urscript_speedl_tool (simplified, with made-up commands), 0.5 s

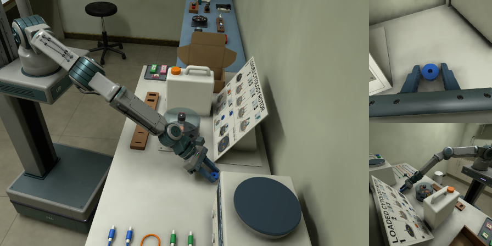R 157 839 695, 75 59 -29, -36 0 -93, 38. Base. Camera 857, 4 65 76, 100 -6 0

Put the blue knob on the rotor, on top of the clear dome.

speedl(in_tool([0.008, -0.001, -0.009, 0.00, 0.00, 0.01]), a=5)
rq_move(254)
set_base([0.000, 0.000, 0.000])
